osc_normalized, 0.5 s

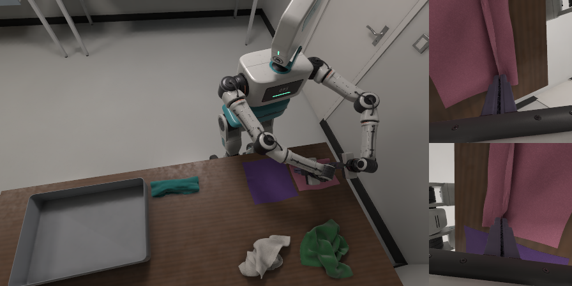R 442 54 822, -42 9 -90, 88 -19 -43, 2. L 480 255 820, -42 9 -90, -89 19 43, 2. Base. Camera 688 -613 1888, -46 24 -86, 37 93 6

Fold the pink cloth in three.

[0.002, -0.001, 0.011, 0.002, -0.001, -0.002, 0.81, 0.001, 0.001, 0.010, -0.009, 0.000, 0.000, 0.73, 0.000, 0.000, 0.000]
